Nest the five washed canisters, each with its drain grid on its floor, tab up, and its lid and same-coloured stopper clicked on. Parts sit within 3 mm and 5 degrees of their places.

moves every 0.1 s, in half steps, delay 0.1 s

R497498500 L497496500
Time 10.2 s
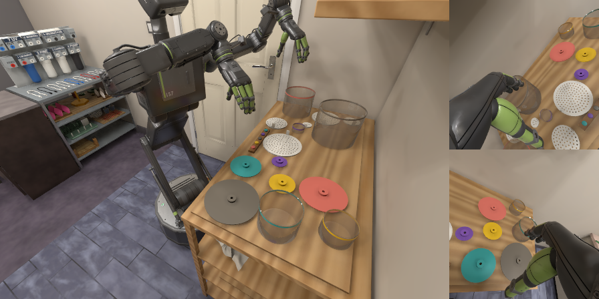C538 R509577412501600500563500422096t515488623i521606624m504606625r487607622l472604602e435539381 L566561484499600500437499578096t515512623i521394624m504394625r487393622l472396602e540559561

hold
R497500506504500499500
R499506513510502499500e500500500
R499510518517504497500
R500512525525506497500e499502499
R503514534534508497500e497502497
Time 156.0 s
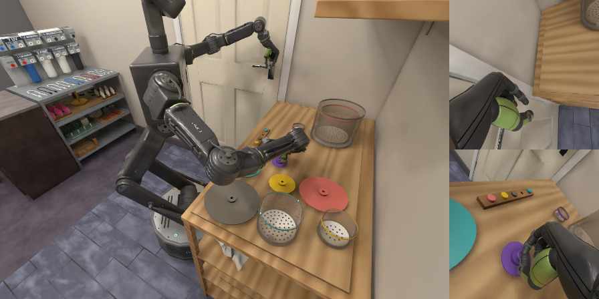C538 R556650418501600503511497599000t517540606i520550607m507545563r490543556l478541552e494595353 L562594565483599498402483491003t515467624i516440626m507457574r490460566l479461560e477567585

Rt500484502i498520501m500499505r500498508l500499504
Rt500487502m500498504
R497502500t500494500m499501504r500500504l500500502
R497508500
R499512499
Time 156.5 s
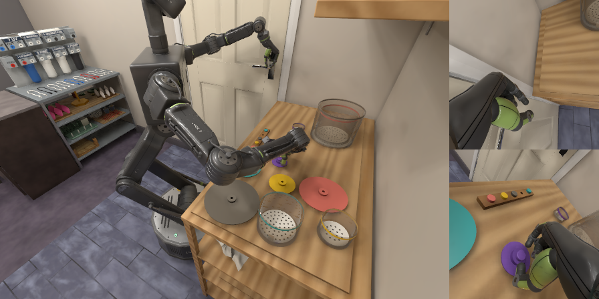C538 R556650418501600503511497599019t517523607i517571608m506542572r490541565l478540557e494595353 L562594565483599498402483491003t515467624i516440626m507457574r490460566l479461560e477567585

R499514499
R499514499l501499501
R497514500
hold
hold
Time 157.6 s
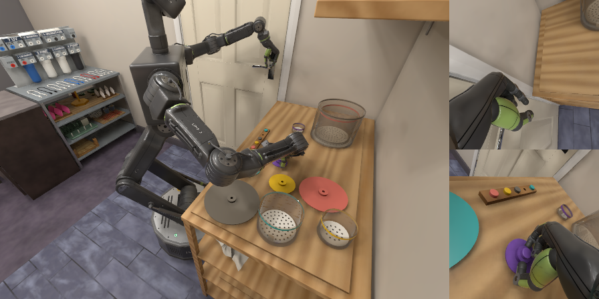C538 R556654418501600503511497599015t517526606i517568608m506543574r490540566l479539560e494597354 L562594565483599498402483491003t515467624i516440626m507457574r490460566l479461560e477567585

R499500499t501509497i502489495m501500497r500500497l501500497
R499500499t501511497i502489495m500500497l501500497
Rt501512496i502487495m500500497r500500497l501500498
Rm500500497r500500497l500500498
Rm500500497r500500497l500500498
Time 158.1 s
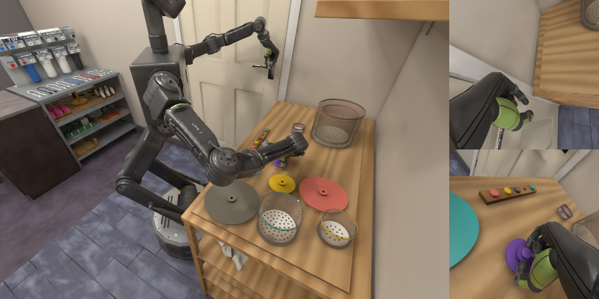C538 R556654418501600503511497599014t517526606i517567608m506543570r490540562l479539556e494597354 L562594565483599498402483491003t515467624i516440626m507457574r490460566l479461560e477567585

Rm500500497r500500497l500500498
hold
R499496501500502500500m500500497r500501497l500501498
R507478513500514500500
R515460530500528500500
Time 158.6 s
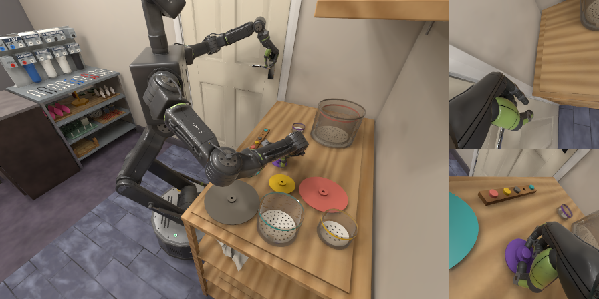C538 R556654418501600503512497599014t517526607i517566608m506544565r490541558l479540553e494597354 L562594565483599498402483491003t515467624i516440626m507457574r490460566l479461560e477567585

R525458545500546500500m500501498r499501498l500501499
R529470555500560500500
R529478558500568500500
R528484557501568501500t501512495m500501499r500502499l500501499
R528484557503568500500
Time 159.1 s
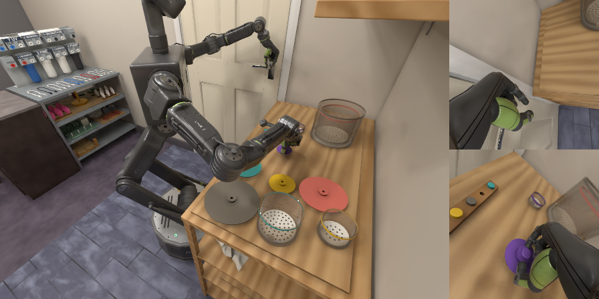C538 R564646431502600501558498581014t517526607i517566608m506545563r490542556l478541552e497595356 L562594565483599498402483491003t515467624i516440626m507457574r490460566l479461560e477567585

R528486557501568499500e535512550
R531488557501570499500
R535488561500568500500
R541486572500560500500
R548484582500548500500
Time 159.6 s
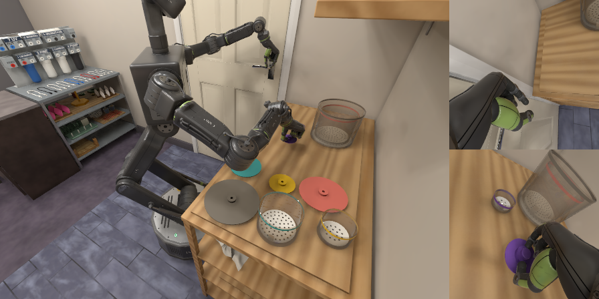C538 R573643447503600501594497533014t517526607i517566608m506545562r490543556l478542551e507599371 L562594565483599498402483491003t515467624i516440626m507457574r490460566l479461560e477567585

R551486588500528500500
R552484592
R552484592499502499500
R551484588
R544486578
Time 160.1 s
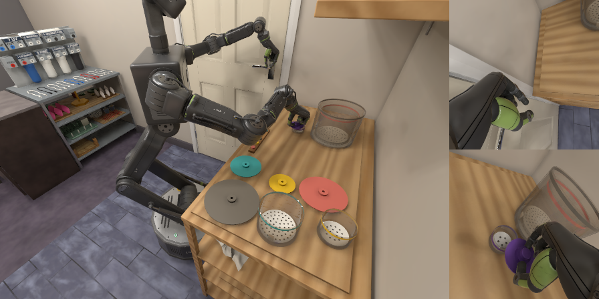C538 R588639471503600500599497516014t517526607i517566608m506545562r490543556l478542551e517598401 L562594565483598498402483491003t515467624i516440626m507457574r490460566l479461560e477567585

R535488561
R518492533
hold
hold
hold
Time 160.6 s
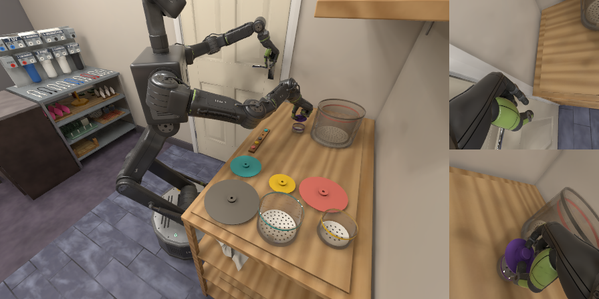C538 R594638482503600500599497516014t517526607i517566608m506545562r490543556l478542551e519593419 L562594565483599498402483491003t515467624i516440626m507457574r490460566l479461560e477567585

hold
hold
R494514489e500502492
R493528479
R494534480
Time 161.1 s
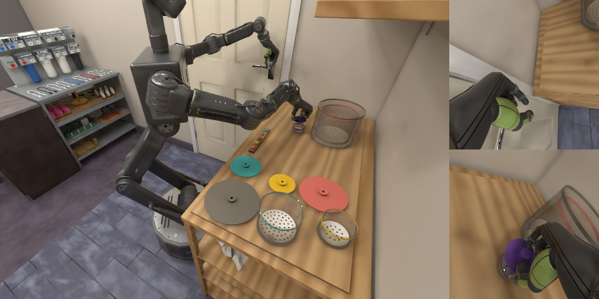C538 R594640481503600500599497516014t517526607i517566608m506545562r490543556l478542551e519593418 L562594565483599498402483491003t515467624i516440626m507457574r490460566l479461560e477567585

R496530493
R497522497
R497514500
R499506499
R497502497
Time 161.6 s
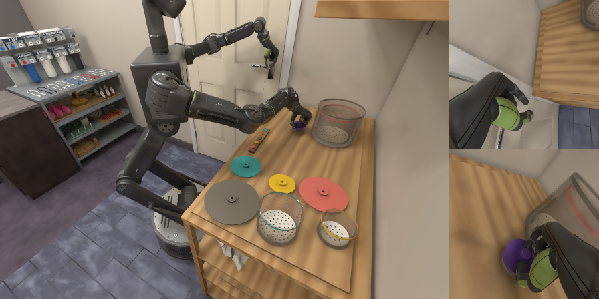C538 R594647480503600500599497516014t517526607i517566608m506545562r490543556l478542551e518597417 L562594565483599498402483491003t515467624i516440626m507457574r490460566l479461560e477567585

hold
hold
R497512497
R497524497
R497536497
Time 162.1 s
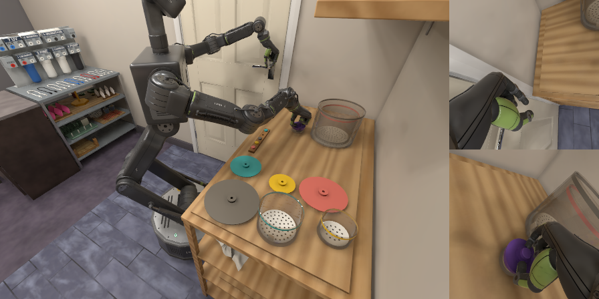C538 R594647480504600501599496516014t517526606i517567608m506545562r490543556l478542551e518597417 L561594565483599498402483491003t515467624i516440626m507457574r490460566l479461560e477567585

R497544497
R497546497
R499544496
R499532496
R499520496
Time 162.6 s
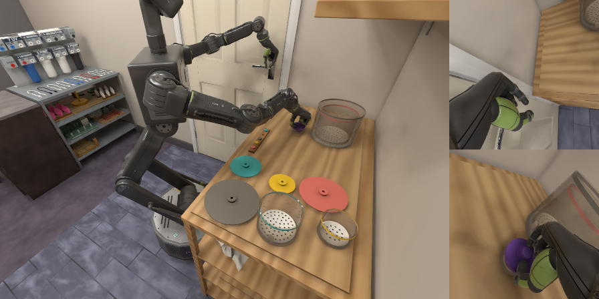C538 R594648480504600501599496516015t517527605i517568607m506545562r490543556l478542551e517597418 L561593565483599498402483491003t515467624i516440626m507457574r490460566l479461560e477567585

R499508496
R497500497
R497498497
hold
hold
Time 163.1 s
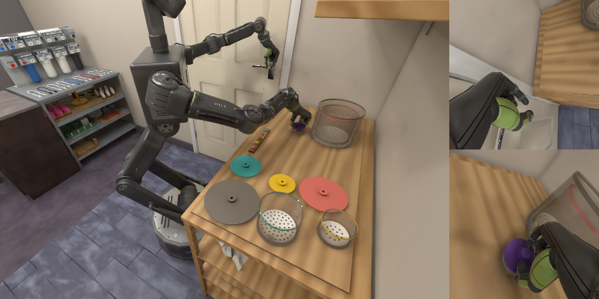C538 R594647480503600500599497516014t517527606i517567608m506545562r490543556l478542551e518597417 L562594565483598498402483491003t515467624i516440626m507457574r490460566l479461560e477567585

hold
R497496497t501509497i502490496
R497490497501500501500t500503499i500496499
R500482497499502513500t500499500i500501500
R503474497496500521500t500498500i500502500
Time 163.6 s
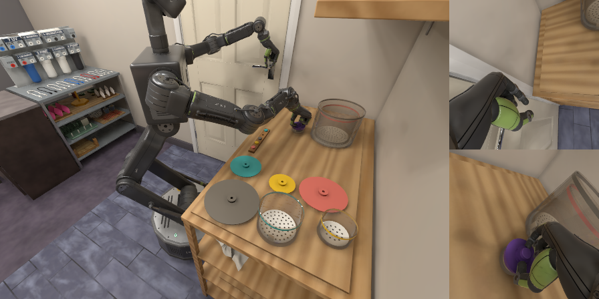C538 R593647479501600500599499516014t517526606i517567608m506545562r490543556l478542551e518597417 L562594565483599498402483491003t515467624i516440626m507457574r490460566l479461560e477567585

R500480500497500517500
hold
Ri500501500m500499503r500499502l500499501
Rm500499506r500496504l501497503
Rr500499505l500499504
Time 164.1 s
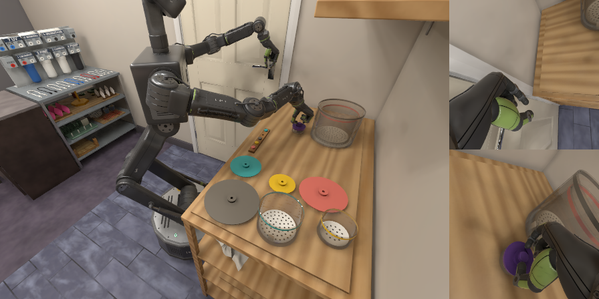C538 R594644480491600499598509515017t517525606i517569608m506545564r490542557l478541551e519592422 L562594565483599498402483491003t515467624i516440626m507457574r490460566l479461560e477567585

Rm500500506r500499503l501498504
Rm500500506r500501505l501499505
R497498497m500499505
hold
Rr500500502l500500501
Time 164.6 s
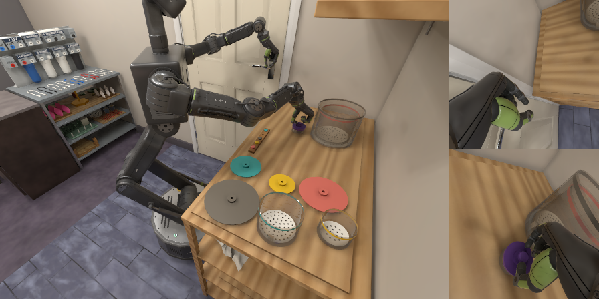C538 R594644480492600499598508515017t517525606i517570608m506544573r490541564l479539558e519592422 L562594565483599498402483491003t515467624i516440626m507457574r490460566l479461560e477567585

Rl500500501
Rr500499501
R497498497t501505500i501495500r500499501
hold
R497500497i500495500
R497502497i500495500
Rt500501500i500495500
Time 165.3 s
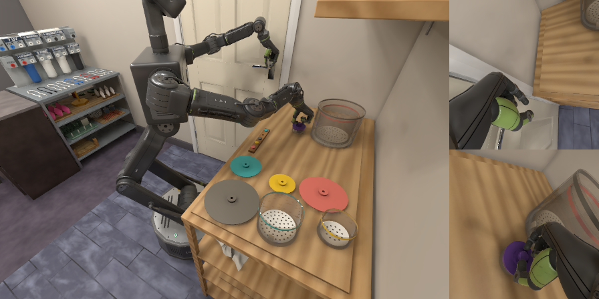C538 R594644479492600499598508515009t518529606i518564608m506543574r490540566l479539559e519592422 L562594565483599498402483491003t515467624i516440626m507457574r490460566l479461560e477567585

Rt500502500i501495500
Rt500503500i501494500
Rt500501499i500498498
Rt500504497i501494496m500500498r500500498l500501498
Rt501508496i502491494m500500497r500500497l501500497
Rt501509496i502490494m500500497r500500497l501501497
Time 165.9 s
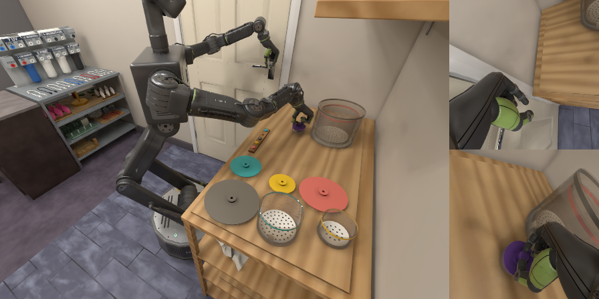C538 R594644479492600499598509515006t518531606i518561608m506543573r490540566l479539559e519593422 L562594565483599498402483491003t515467624i516440626m507457574r490460566l479461560e477567585

Rm500500497r500500497l501501497
Rm500500497r500500497
Rm500500497r500500497l500500498
R497484497m500500497r500500497l500500498
R497460497
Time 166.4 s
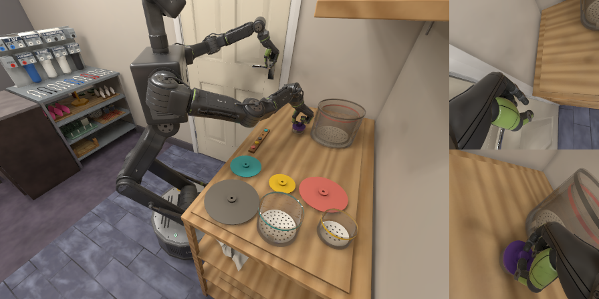C538 R593644479492600499598509515006t518531606i518561608m506543568r490540561l479540555e519593422 L562594565483599498402483491003t515467624i516440626m507457574r490460566l479461560e477567585

R499432493m500500497r500501497l500501498
R497412489500502500500e514458486
R496404479
R494402466500504500500m500501498r499501499l500501499
R495410452500504500500
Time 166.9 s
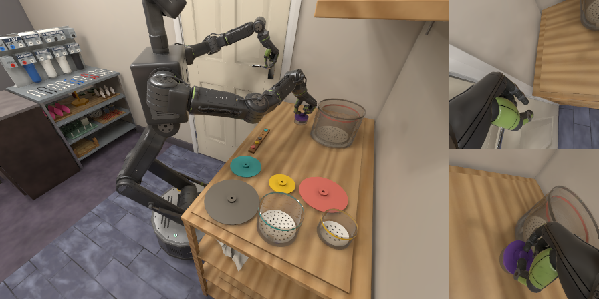C538 R593627477492600499599508514006t519531607i518561608m506543564r490541557l479541552e521585417 L562594565483598498402483491003t515467624i516440626m507457574r490460566l479461560e477567585

R495422435500504500500
R493440422500504500500t499508495m500501499r500501499
R492460409499504501500
R490478402500504503500e492498421
R490494400501504501500
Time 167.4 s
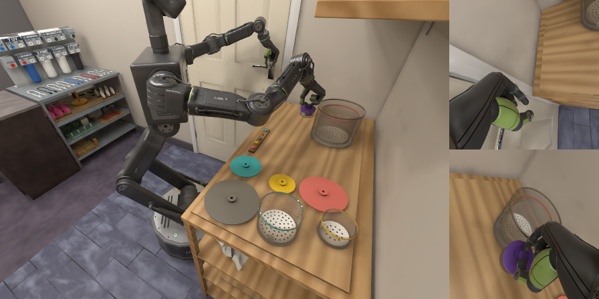C538 R592609460492600499599508510007t518531607i518561608m506545562r490542556l478542551e523580402 L562594565483599498402483491003t515467624i516440626m507457574r490460566l479461560e477567585

R490504400500504500500
R489508398499506501500
R490506400
R492508398500506500500
R492508398500506500500
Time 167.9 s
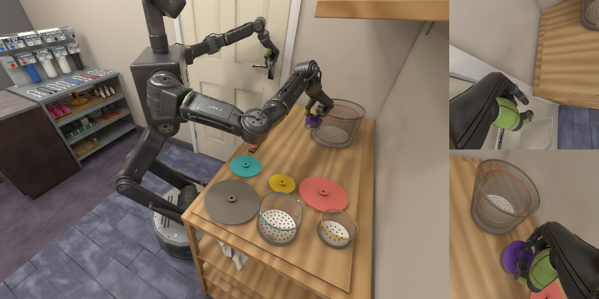C538 R589610433491600499599509506007t518531607i518561608m506545562r490542556l478542551e517583380 L562594565483599498402483491003t515467624i516440626m507457574r490460566l479461560e477567585

R490508400500506500500
R490506400500504500500e463500438
R490508400500504500500e461494438
R490508400500506500500e462496445
R490508400501506501500
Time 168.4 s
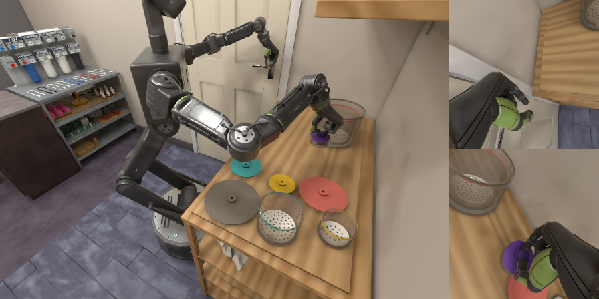C538 R586612406492600500600508501007t518531607i518561608m506545562r490542556l478542551e507584363 L562594565483599498402483491003t515467624i516440626m507457574r490460566l479461560e477567585

R490506400500506500500
R490506400500506500500
R490508400
R490508400500504500500
R490508400500506500500
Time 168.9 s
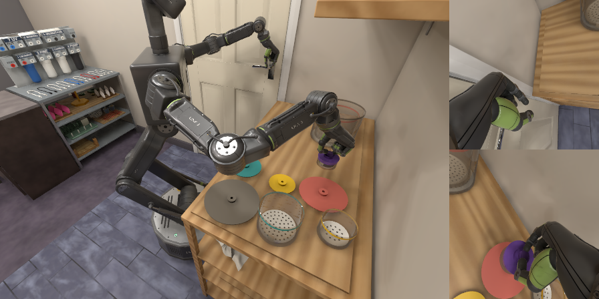C538 R584615380491600501600509496007t518531607i518561608m506545562r490542556l478542551e496584351 L562594565483599498402483491003t515467624i516440626m507457574r490460566l479461560e477567585

R490506400
R490508402499504499500
R490510402499504499500
R490512402500504500500
R492516401500504500500e487492490
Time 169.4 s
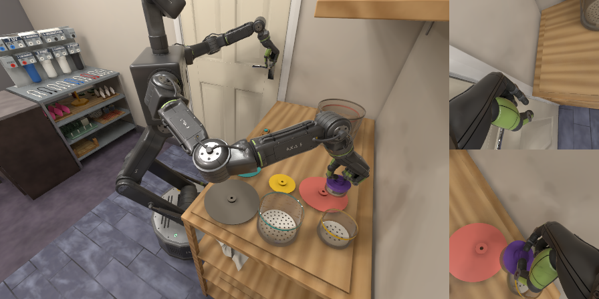C538 R581618353492600501599509492007t518531607i518561608m506545562r490542556l478542551e488583344 L562594565483599498402483491003t515467624i516440626m507457574r490460566l479461560e477567585

R492522415e490492493
R492526435499502499500
R494522463
R497510486
hold
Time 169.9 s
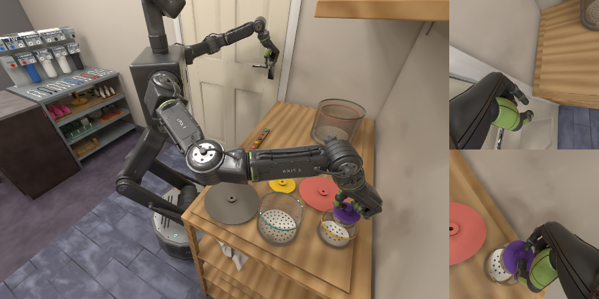C538 R579624333492600501599509490007t518531607i518561608m506545562r490542556l478542551e485582342 L562594565483599498402483491003t515467624i516440626m507457574r490460566l479461560e477567585

hold
R497496503
hold
hold
R497496503
R497496506
